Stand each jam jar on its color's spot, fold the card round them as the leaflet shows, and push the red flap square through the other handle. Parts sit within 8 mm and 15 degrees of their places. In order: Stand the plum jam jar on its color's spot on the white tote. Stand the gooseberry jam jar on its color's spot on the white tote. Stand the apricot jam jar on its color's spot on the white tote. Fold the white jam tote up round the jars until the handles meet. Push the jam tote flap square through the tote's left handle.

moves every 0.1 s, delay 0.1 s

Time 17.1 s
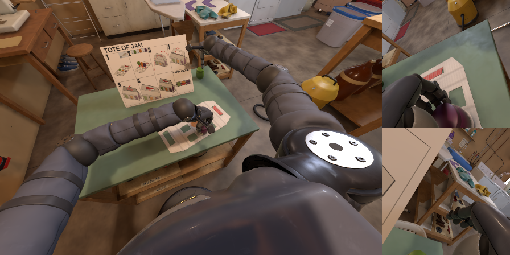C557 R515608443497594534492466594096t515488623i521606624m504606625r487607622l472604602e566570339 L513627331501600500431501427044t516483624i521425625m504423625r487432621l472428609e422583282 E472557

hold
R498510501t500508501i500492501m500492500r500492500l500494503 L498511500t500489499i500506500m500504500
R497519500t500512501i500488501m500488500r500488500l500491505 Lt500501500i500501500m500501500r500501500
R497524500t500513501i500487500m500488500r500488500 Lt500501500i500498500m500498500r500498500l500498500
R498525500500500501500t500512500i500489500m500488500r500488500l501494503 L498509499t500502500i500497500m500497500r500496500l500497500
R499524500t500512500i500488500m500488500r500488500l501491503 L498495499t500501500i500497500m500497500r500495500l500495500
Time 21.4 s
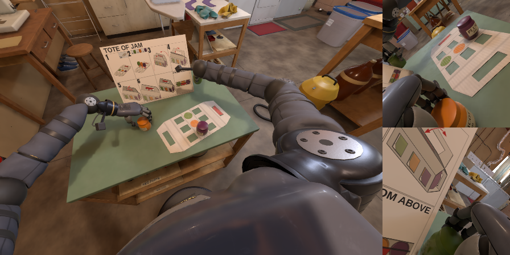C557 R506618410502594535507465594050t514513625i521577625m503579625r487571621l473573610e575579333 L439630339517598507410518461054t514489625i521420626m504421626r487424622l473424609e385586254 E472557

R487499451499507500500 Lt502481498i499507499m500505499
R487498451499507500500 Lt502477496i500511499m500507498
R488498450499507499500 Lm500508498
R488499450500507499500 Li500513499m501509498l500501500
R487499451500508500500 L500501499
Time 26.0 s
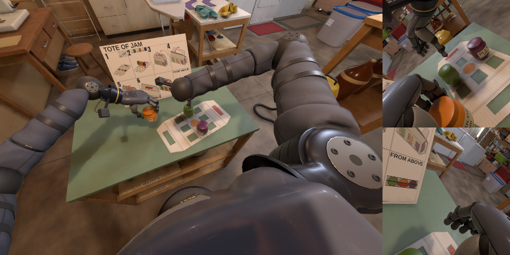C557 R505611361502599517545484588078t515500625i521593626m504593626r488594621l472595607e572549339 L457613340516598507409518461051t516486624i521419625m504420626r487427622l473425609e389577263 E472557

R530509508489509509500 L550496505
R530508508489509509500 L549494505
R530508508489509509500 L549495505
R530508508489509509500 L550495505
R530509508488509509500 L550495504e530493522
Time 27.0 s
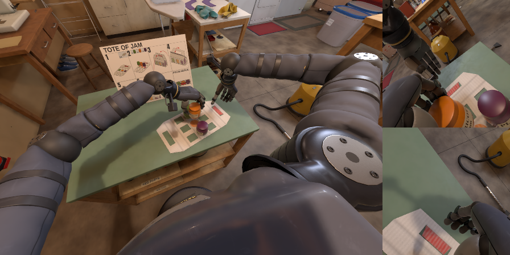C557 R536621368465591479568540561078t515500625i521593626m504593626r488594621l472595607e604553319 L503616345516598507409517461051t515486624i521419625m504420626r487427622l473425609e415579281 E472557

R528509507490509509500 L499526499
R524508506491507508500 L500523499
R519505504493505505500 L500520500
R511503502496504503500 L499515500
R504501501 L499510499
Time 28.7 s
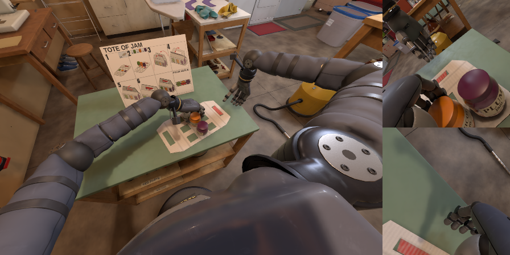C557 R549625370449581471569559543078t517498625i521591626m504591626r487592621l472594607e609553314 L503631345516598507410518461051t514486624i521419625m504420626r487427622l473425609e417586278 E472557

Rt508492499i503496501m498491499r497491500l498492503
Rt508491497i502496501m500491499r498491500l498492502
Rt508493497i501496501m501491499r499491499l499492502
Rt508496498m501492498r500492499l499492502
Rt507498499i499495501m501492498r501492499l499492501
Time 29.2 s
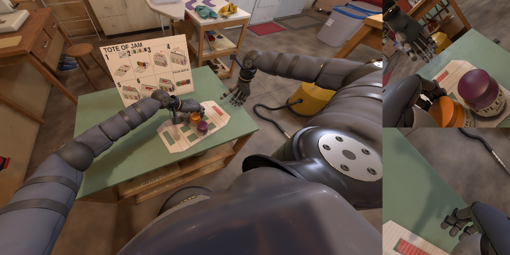C557 R549625370449581471569559543077t531487622i524582628m504577624r484577621l468581611e609553314 L503631345516598507409518461051t515486624i521419625m504420626r487427622l473425609e417586278 E472557

Rt507499499i499495501m500492498r501492498l500492501
Rt508500499i499494500m500492497r501492498l500492501
Rt509500498i499492499m500492497r501492498l501492500
Rt509500498i500492499m500492497r501492497l502492500
Rt508500498i500494500m500493497r501492497l503493500
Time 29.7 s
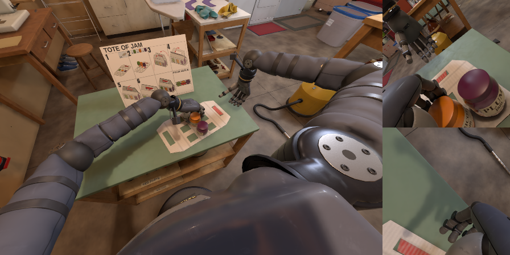C557 R549625370449581471569559543066t544486620i522571628m504564620r486563618l469567612e609553314 L503631345516598507409518461051t515486624i521419625m504420626r487427622l473425609e417586278 E472557

Rt507500498i500495500m500493496r501493497l503493499 L500502500t502484498i500509499m500507498
Rt507500498i499495500m500493496r501493497l503493499 Lt501495500i500503500m500502500
Rt507500498i499493499m500493496r501493496l503493499 Lt500501500i500499500m500499500r500499500l500499500
Rt507501498i499493499m501493496r501493496l503493498 Lt500502500i500498500m500498500r500497500l500497500
Rt509501497i500493498m501494495r501493496l503493498 Lt500503500i500497500m500497500r500496500l500496500
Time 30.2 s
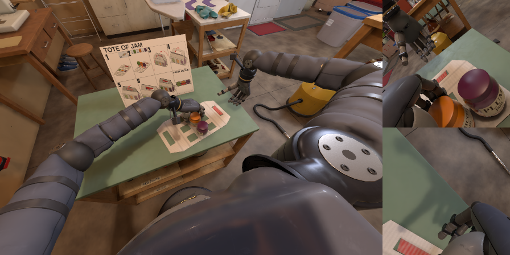C557 R549625370449581471569559543057t555486617i522563627m504553614r487553612l473557612e609553314 L503631345516598507409518461055t515488624i521418625m504419626r487426622l473424609e417586278 E472557

Rt509501496i500493498m500494495r501494496l503493498 Lt500504500i500496500m500496500r500495500l500495500
Rt509501496i500495499m500494495r501494495l503493498 Lt500511500i500489500m500489500r500484500l500484498
Rt508501497m500494495r501494495l503493497 Li500492500r500484500l500485498
Rt506501498m501495495r501494495l503493497 Lr500488499
Rt506501497m501495495r501495495l503494497
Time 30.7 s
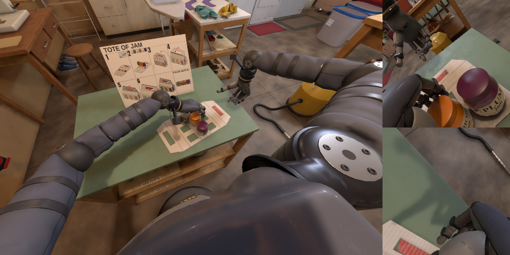C557 R549625370449581471569559543045t569488611i521555626m505543605r489541604l478545607e609553314 L503631345516598507410518461077t515499624i521407625m504407626r487408622l472406607e417586278 E472557

Rt508501496m500495495r501495495l503494497 Ll500499500
Rt508501495m500495494r501495495l503495497
Rt508502496m500495494r501495494 L500497500
Rt506502496m500496494r500495494l502498498 L500487500e497490504
Rt505501497m500496494r500496494 L500475500
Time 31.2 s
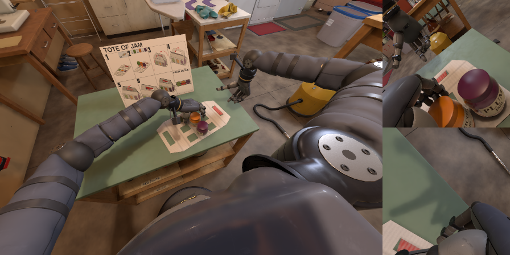C557 R549625370449581471569559543039t581491604i521555626m506535596r491534595l480537603e609553314 L503629345516598507410518461078t515500624i521407625m504407626r487406621l472405607e417585279 E472557

Rt506501496m500496494r500496494l502499499 L499467499
Rt505501496m500497494r501496494l502500499 L497464497
Rt507502495m500497494r501496494l502500499 L486475489502498496500
Rt507502495m500497494r501497494 L473490479505496491500
Rt507503494m500497494r500497494l502500499 L462505471506495488500e451522457
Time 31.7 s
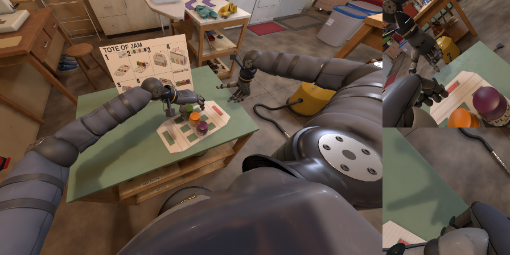C557 R549625370449581471569559543034t591493597i521555626m506529586r491528587l481534601e609553313 L497615340522597512412525459078t515500624i521407625m504407626r487406621l472405607e405581274 E472557

Rt508503493m500499495r500497494l502500499 L458514467507495487500e452527446
Rt507503494r500497494l502500499 L457519466507495486500e458529439
Rt506502494m500501497r500498494l502499498 L458519467507495486500
Rt506503493m500501497r500499495 L460519468506494487500
Rt507503492m500501497l502499498 L462518470506495488500
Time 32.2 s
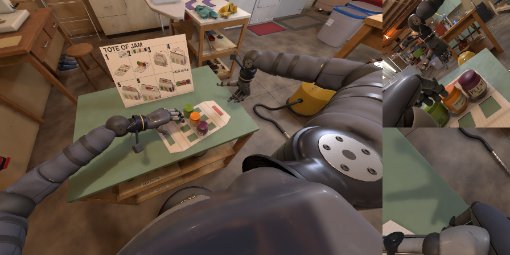C557 R549625370449581471569559543029t601497587i521555626m506529580r491525577l481533599e609553314 L475623323543586527426551456078t515500624i521407625m504407626r487406621l472405607e384595241 E472557

Rm500501497r500501497l502499498 L469515476505496490500
Rt504502495m500501497l502499498 L478511483504497493500
Rt504503495r500501498l502499498 L489507491
Rt504503494m500501498r500501498l502500498 L497503498500500499500
Rt505503493m500501498r500501498l503500498
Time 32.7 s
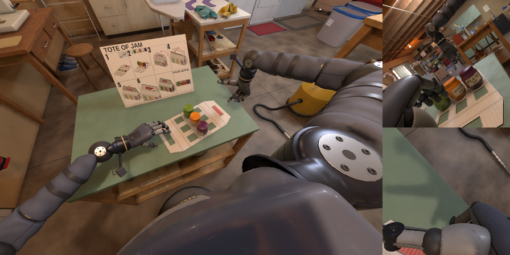C557 R549625370449581471569559543025t609502577i521555626m506531575r492526573l483532596e609553314 L465627316551579535435562456078t515500624i521407625m504407626r487406621l472405607e382602223 E472557

Rt504503493m500501498r500501498l503500498
Rt504503494m500501498r500501498l503500498
Rt504503494m500501498r500501498l503500498
Rt503503494m500501498r500501498l503500498 L500500499
Rt503504493m500501498r500501498l503500498
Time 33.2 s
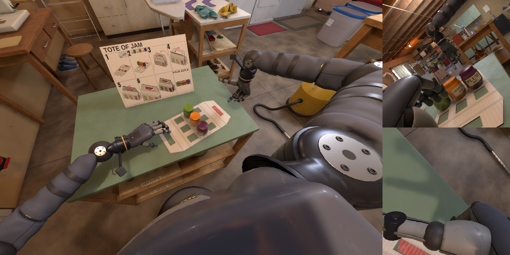C557 R549625370449581471569559543022t615507566i521555626m506532572r492528569l484531593e609553314 L465627316551579534435562456078t515500624i521407625m504407626r487406621l472405607e382602224 E472557

Rt503503493m500502498r500501498l503500498
Rt503503494r500501498l503500498
Rt502503494m500502498r499502498l503500498
Rt502504493l503500498
R499506500t504507485m500503496r499503497l502499496 L500501500t500491500i500508500m500508500r500509500l500505502
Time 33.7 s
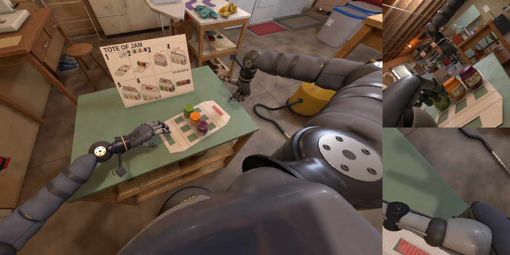C557 R549625370449581471569559543017t620513555i521555626m506535569r491530566l485530591e609553314 L465628316551579534435562456078t515500624i521407625m504407626r487406621l472405607e382602223 E472557

R499516501t503505488m500503496r500503497l502499496 L502505502t500488500i500512500m500512500r500513500l500508502
R498521501499499500500t502504491m500504497r500503497l502499496 L503508504t500488500i500511500m500512500r500512500l500510502
R496521499m500503498r500504497l502499495 L503508504t501497500i500501500m500501500r500505500l500507500
R495519497r499504497 L503508504t501483498i499508499m500504499r500504500l500506500
R496514497l501499495 L503510503t500497500i500504500m500504500
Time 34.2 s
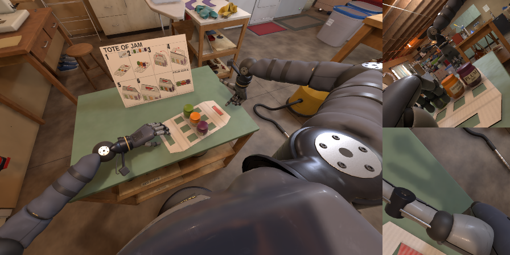C557 R548635370449580470568559543014t623519542i521555626m506540564r491536559l486529585e607555316 L466631317551579534435562456051t515485624i521419625m504418625r487420621l472418609e384604225 E472557

R497509497l501499495 L504509502t500497500i500503500m500503500
R496506497l501499495 L505506502t500504500m500501500
R495503496l500499495 L505503503t500502500
R495501496l500500495 L505501503m500501500
R495501497i499501500l500500495 L505501503t500504501
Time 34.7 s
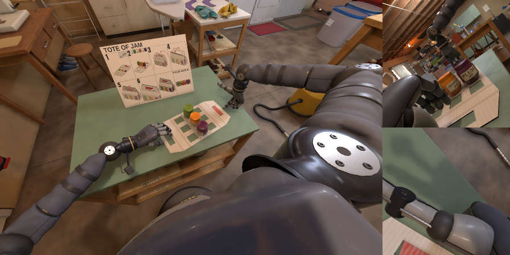C557 R545638368449581470568559543013t623519542i521554625m506540564r490538558l484528579e606556317 L469634319551579534435562456045t515482624i521423625m504422625r487422621l472420609e387606227 E472557

R495501497l500500495 L505501504e501499505
R496499498500500500500i499502500l501500495 L504501503e501499505
R497498498l501500495 L503500502e500500502
R498496498i500497500l501501495 L503497501t499499500e500500502
R498493499i501493499l501501496 L503494501e500498502
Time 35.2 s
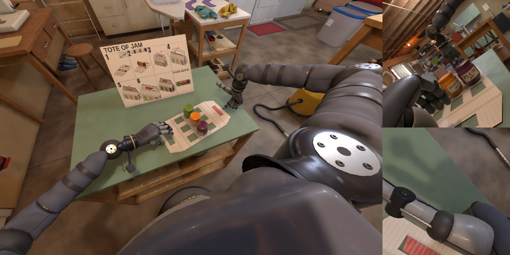C557 R544636368449581470569559543016t623519542i520558626m506540564r490537559l483528572e606556317 L470633320550579534434561456050t516488625i521423625m504422625r487422621l472420609e386604228 E472557

R498489499i501489497l501501496 L502490501t499497500e498496503
R497486498i500487496l500501496 L502486501t499495500
R496484497l500501496 L503484502t499493500
R494483497l500502496 L504482503t499491500
R492483495l500502496 L506481504t499489499
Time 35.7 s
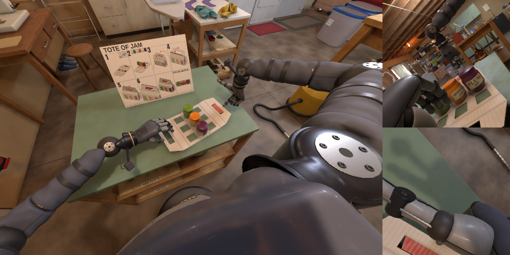C557 R544629367449581471569558543013t623519542i522553626m506540564r490537559l482529566e607555316 L471626320551579534434561456053t515491625i521423625m504422625r487422621l472420609e383601231 E472557

R490483494l500502496 L508482505t499488499
R489485494l500502496 L510483506t499487499
R488487493l500502496 L511486507t500486499
R491492495l500503497 L509490506t500485498
R497497498l500503497 Lt500496499
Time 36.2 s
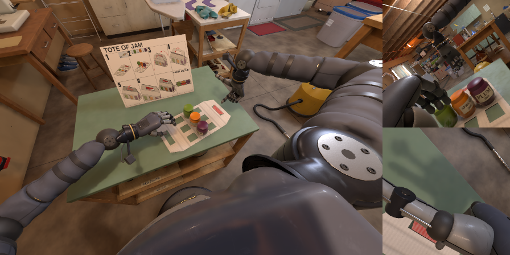C557 R539621364449581470569559543009t623519542i521545623m506540564r490537559l480533559e607554316 L475618323551579534434561456040t515478624i521423625m504422625r487422621l472420609e383597237 E472557

Rl500503497 Lt500505501
R500499500l500503497 Lt500507501
Rl500503497
R504503503l500502498 L496503498
R513509509 L488508492
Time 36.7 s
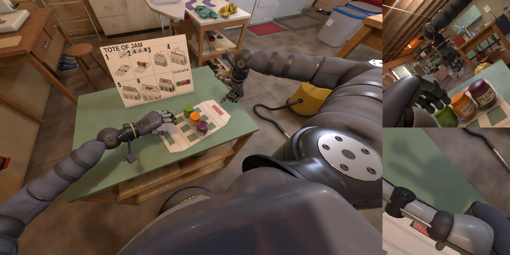C557 R540622365449581470568559543009t623519542i521545623m506540564r490537559l479537555e608554316 L475618323551579534435562456046t515483624i521423625m504422625r487422621l472420609e383597236 E472557

R521518514 L481515487
R525526517e500502500 L477523485
R521529513e498502502 L482526488
R508526505e497503503 L493524496
R499522499 L501520501
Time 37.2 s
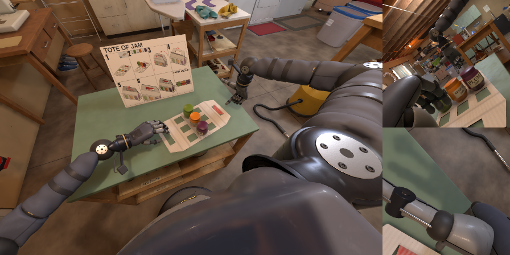C557 R550633371449580470568559543009t623519542i521545623m506540564r490537559l479538555e608555316 L466628317551579534435562456046t515484624i521423625m504422625r487422621l472420609e382602225 E472557

R496515498 L504515503
R496510497 L504510503
R496506496 L504506503
R495502496 L504503503
R494501496 L505502503t500502500
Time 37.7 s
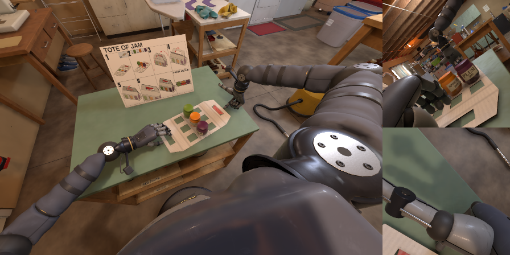C557 R547640370449581470568559543009t623519542i521544622m506540564r490537559l479538555e606556317 L468634319551579534435562456044t515482624i521423625m504422625r487422621l472420609e386606226 E472557

R495501497 L506502503t500503501e501499506
R495501497 L506502503t500504501e501499506
R495500497 L505501503
R495497498 L504499502
R496495498 L503497501
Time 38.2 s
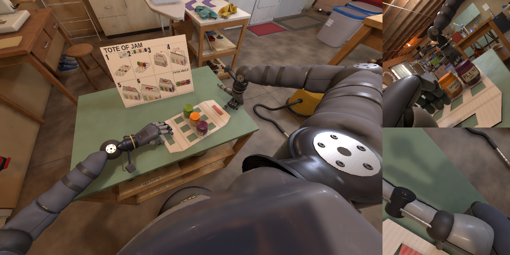C557 R546639369449581471569559543010t623519542i521548624m506540564r490537559l479538555e606556317 L470633320550579534434561456050t515487625i521423625m504422625r487422621l472420609e386604229 E472557

R496492498500500500500 L502494501t501498500
R496489498 L502490501t501496500
R496487498 L502486501
R495485497 L504484502t500493499
R494483497 L505482503t500492499
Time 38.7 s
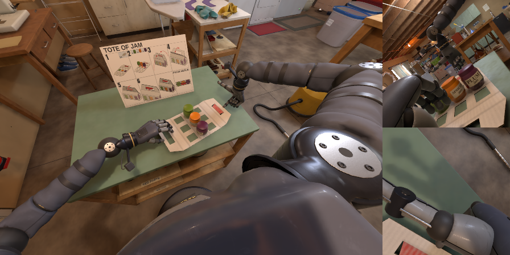C557 R545633368449581471569558542011t623519542i521549624m506540564r490537559l479538555e607555316 L470628320551579534434561456052t515490625i521423625m504422625r487422621l472420609e384602230 E472557

R493482496 L506481503t500491499
R492483495 L508482505t500490499
R490484494 L510484506t500490499e498490514
R490487494 L511485506t500489499
R492492495 L509490505t500488499
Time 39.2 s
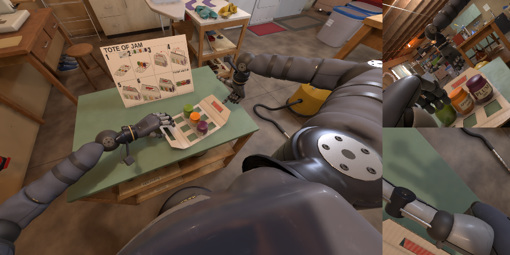C557 R542624366449581471569558543010t623519542i521547624m506540564r490537559l479538555e608554316 L474619323550579534434561456050t515487624i521423625m504422625r487422621l472420609e382596237 E472557

R495496497i500498499
L503500501t500491500
hold
R500500500 Lt500503501
R503502502 L496502497t500507501
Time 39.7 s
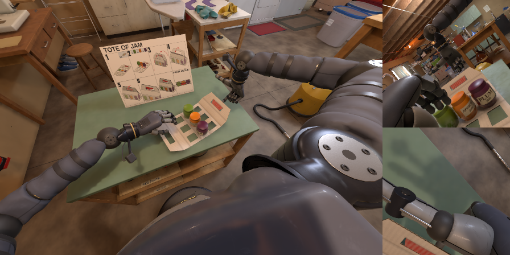C557 R540623365449581471569559543010t623519542i521546623m506540564r490537559l479538555e607553316 L475618323551579534434561456040t515477624i521423625m504422625r487422621l472420609e382596238 E472557

R508505505 L488507492
R513510508 L480514494t500504500
R516517510 L474521503
R514523509 L472526513
R509527506 L473527521
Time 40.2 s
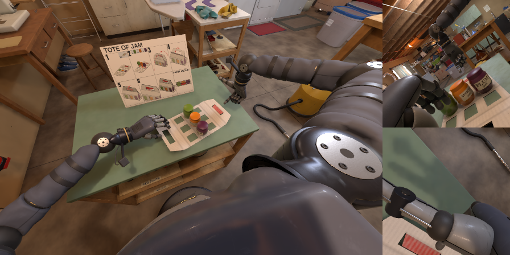C557 R547630369449581470569559542009t623519542i521545623m506540564r490537559l479538555e608555316 L464626324551579534435562456046t515484625i521423625m504422625r487422621l472420609e384602230 E472557

R504524503 L480522523
R499517499 L490515521
R495509496 L500507516
R491503494 L508502512
R490496493 L510496508
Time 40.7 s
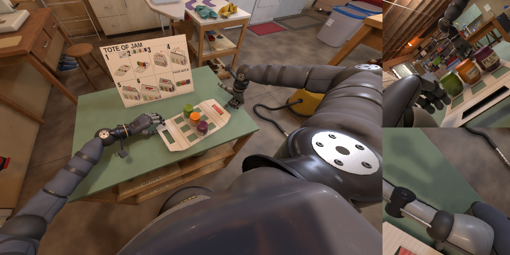C557 R546638368449581471569559542009t623519542i521545623m506540564r490537559l479538555e606557317 L460634334551579534435562456046t515484624i521423625m504422625r487422621l472420609e390606236 E472557

R492488494e500494500 L508488505e497492509
R493479495501499503500 L508478505e492486511
R491470493503498509500 L510468506500499501500
R490468491505497512500 L513465508499499502500
R489471490506497513500 L514468509498500502500
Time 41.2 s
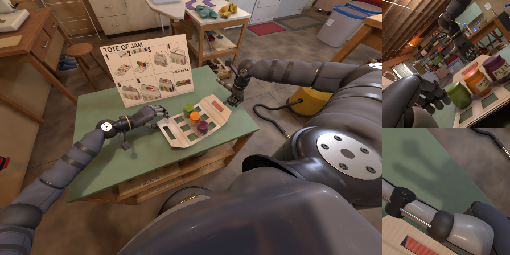C557 R541628365443577472563563546010t623519542i521546623m506540564r490537559l479538555e609554314 L465623337550579534434561455047t515485625i521423625m504422625r487422621l472420609e388601241 E472557

R487476490506497514500 L515474510499500502500
R485479489505497514500 L516477511499499502500
R485481488505497514500 L517478511t500498500
R484482488505496514500 L518480512499500502500
R483484488505497513500 L519483512498500502500e506479523
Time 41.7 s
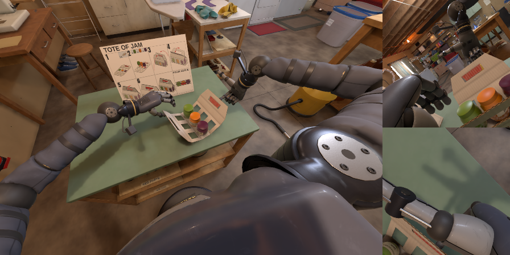C557 R532614359425562476540571558010t623519542i521547623m506540564r490537559l479538555e617552302 L475608344546582532432557453048t515486625i521423625m504422625r487422621l472420609e388588255 E472557

R483487488506497513500 L519484513499499502500t500497499
R483490487506497514500 L519487513499499502500
R482491487505497514500 L519489513
R482493488505497514500 L518491513499499502500
R483496488505497513500 L518494512499499502500
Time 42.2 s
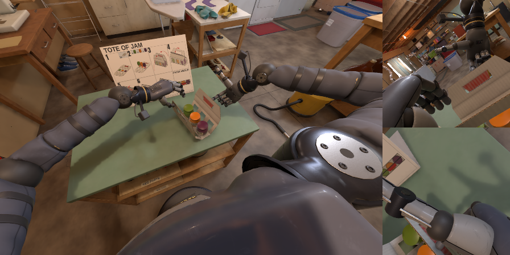C557 R521608352413543477518572567009t623519542i521546623m506540564r490537559l479538555e620552297 L485602351543585530431553451047t515484624i521423625m504422625r487422621l472420609e394580267 E472557

R484498488505497513500 L517495511499499502500
R484499489506497514500 L516497511499499502500t501498500
R485501490506497514500 L515498510499500502500t501498501
R486501490505496514500 L514499509499500502500
R490503493504497510500 L512501508497500504500
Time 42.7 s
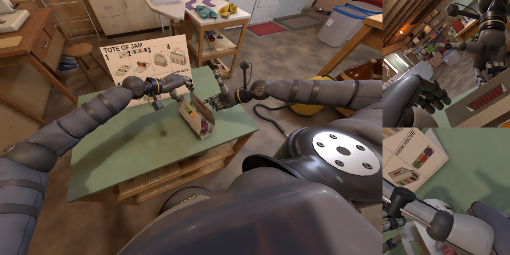C557 R512607346406522475495566575009t623519542i521546623m506540564r490537559l479538555e620552296 L494600357540587529429549449046t515483625i521423625m504422625r487422621l472420609e402576275 E472557

R494504497 L509504507493500510500e515479516
R497505498 L506507504490499514500e517473518
R501506499 L503510502490499515500t500500499e517476515
R503507502 L500512501490500515500t500501500
R504506503 L499512500489500514500
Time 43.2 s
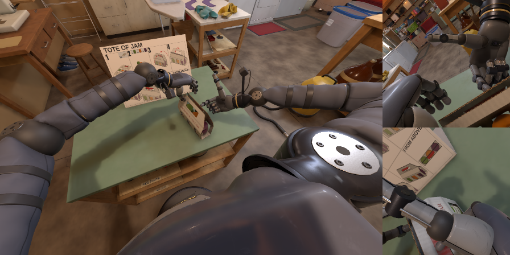C557 R512609346405519475493565576009t623519542i521544622m506540564r490537559l479538555e620553298 L496605358517598513421521443045t515483624i521423625m504422625r487422621l472420609e412565283 E472557

R505505503 L500511500489500514500
R506505504 L500510499490500515500
R505503503 L500507499492500512500
hold
hold
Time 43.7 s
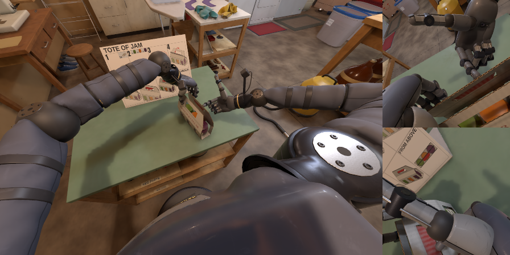C557 R514611347405519474493565576009t623519542i521545623m506540564r490537559l479538555e619553298 L495610357496600497419495441047t515485625i521422625m504422625r487422621l472420609e422559288 E472557

R499500500 Lt500499499
hold
hold
R499501502 Li500504500r500504500l500503500
R497501504 L500500500500501500500t500500501i500505500r500505500l500504500
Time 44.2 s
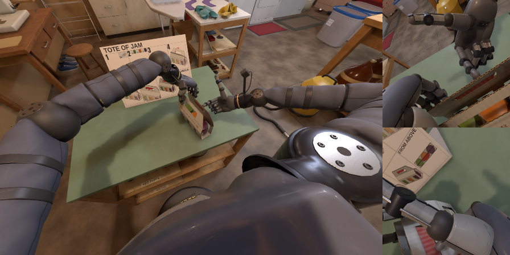C557 R514612348405519475493565576009t623519542i521545623m506540564r490537559l479538555e619553298 L495610358496600497419495441047t515485624i521423625m504422625r487423621l472420609e422559288 E472557

R496501504500501500500 Lt500499500i499500500r500505500l500505500
R497501504 Lt501482498i500506499m500504499l500504500
R498501504 L500501500t502467492i500515497m500509498r501504499
R497501505 Lt504459485i500521495m500511497r501506499
R497501505 L500501500t503473489i499518495
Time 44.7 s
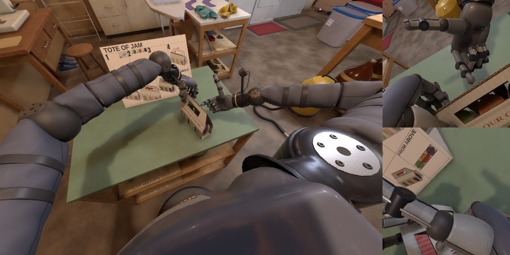C557 R512612350405519475493565576009t623519542i521545623m506540564r490537559l479538555e618553300 L495610358496600497419495442019t516465621i521432624m504429624r488429621l472426609e423559288 E472557

R497501504 L500501500t503477490i499524492m500512498r500504500l500506500
R497501504 L500501500i499524491m500512497r500504499l500508500
R497501504 L500502500t502477489i499524491m501511497l500508500
R497501504 L500502499t503476488i499523491m501510497r500503500l500506500
R497501504 L500502499l500504500
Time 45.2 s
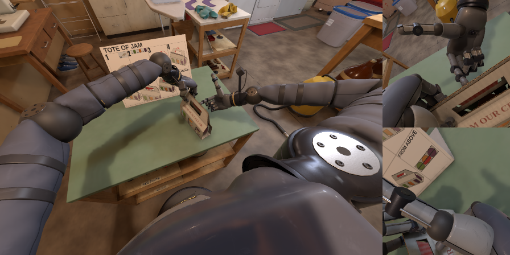C557 R510613353405519475493565576009t623519542i521545623m506540564r490537559l479538555e616554303 L495611358496600497419495442004t516458620i521439624m504437623r488435620l472435609e423560288 E472557

R496501501 L500502499t503478489i499522491m500510497r500502500l500503500
R495500497 L500503499t502478490i498523491m500510497r500503500l501503500
R494500495 L500503499
R494499495 L499503499t502479490i499523490m500511496r500503500l500503500
Lt505478489i504523489r500503499l500503500
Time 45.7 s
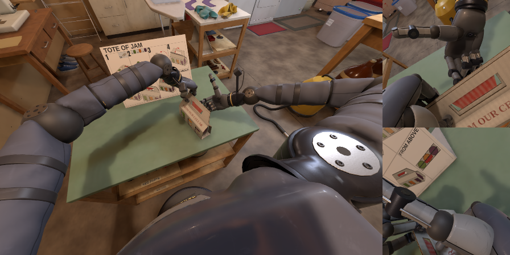C557 R508613352405519475493565576009t623519542i521545623m506540564r490537559l479538555e615554305 L495612358496600497419495442000t514454619i516442624m504441623r488438621l473440609e423561288 E472557

R498500499 Li503524489m501511496r500503499l500503500
hold
hold
Lt502483492i498518492m500508496
Lt500494498i499506498m500503499r500501500
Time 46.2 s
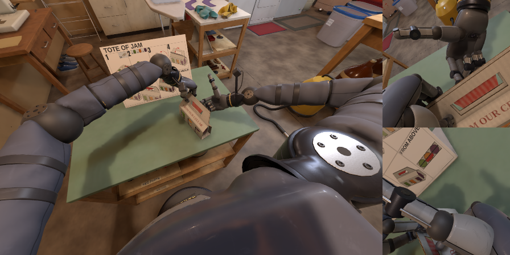C557 R507613351405519475493565576009t623519542i521545623m506540564r490537559l479538555e615554305 L495612358496600497419495442000t516455620i520443625m505442624r488439620l473443609e423561288 E472557

Lt500501500i501499500m500499500r500499500l500499500
Lt500502500i502498500m500498500r500498500l500497500
Lt500503500i501498500m500497500r500497500l500496500
Lt500503500i500498499m500497499r500496500l500495500
Lt500516502i500489499m500488499r500492500l498485500
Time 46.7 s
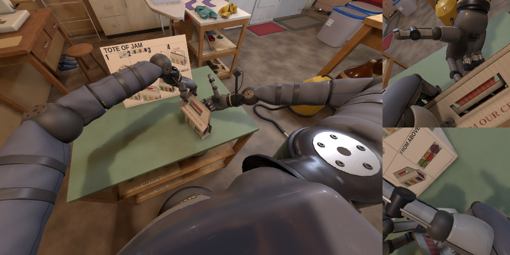C557 R507613352405519475493565576009t623519542i521545623m506540564r490537559l479538555e615554305 L495612358496600497419495442009t515460621i521437625m505436625r488435621l473439609e423560288 E472557

Lt500530503i500478499m499480500r500479500l499482501
Lt501534502i499475499m499480500r500483501l499483500
Lt501528499i500488500m499491500r500491500l501488499
Lt501517498i500500501m500499500r500499500
Lt502508499
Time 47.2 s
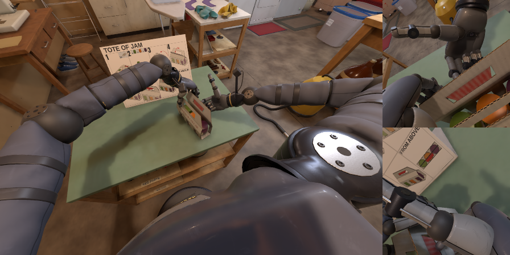C557 R507613352405519475493565576009t623519542i521545623m506540564r490537559l479538555e615554305 L495613358496600497419495442072t516502623i521414625m504416625r488417621l472416609e423561288 E472557

Lt501501500l501499500
Lt501496501
Lt499493501i500501500
Lt499492501
Lt499492501
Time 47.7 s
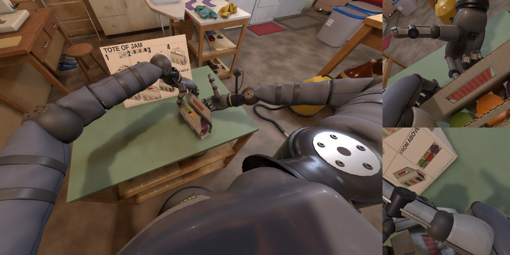C557 R507613352405519475493565576009t623519542i521545623m506540564r490537559l479538555e615554305 L495613358496600497419495442066t516498624i521417626m504417625r488417621l473415609e423561288 E472557

Lt499492500
Lt499492500
Lt499493500
Lt499495500
hold
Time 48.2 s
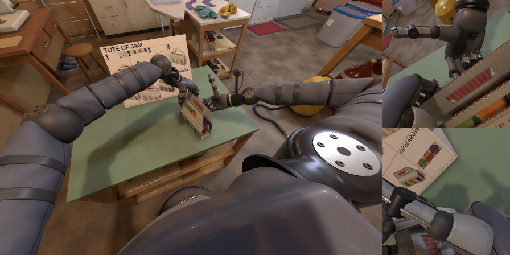C557 R507613352405519475493565576009t623519542i521545623m506540564r490537559l479538555e615554305 L495613357496600497419495442057t515489624i521417626m504417625r488417621l473415609e423561288 E472557

Lt499498500
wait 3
Lt499499501
L500498500
L499497500500499500500
L499497500501499499500t499500500
L499497500501499499500
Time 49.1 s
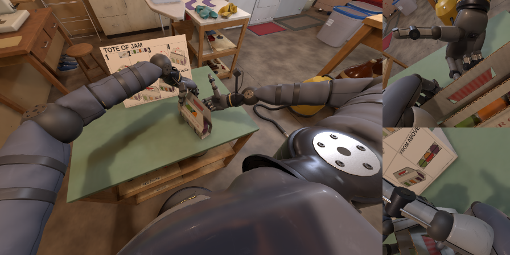C557 R507613351405519475493565576009t623519542i521545623m506540564r490537559l479538555e615554305 L495612357496600497419495442056t514488625i521417626m504417625r488417621l473415609e423560288 E472557

L499497499
R500500500 L499496499500499499500t501500500
L499496500501499499500
L499497500501499500500
L499499500500499500500
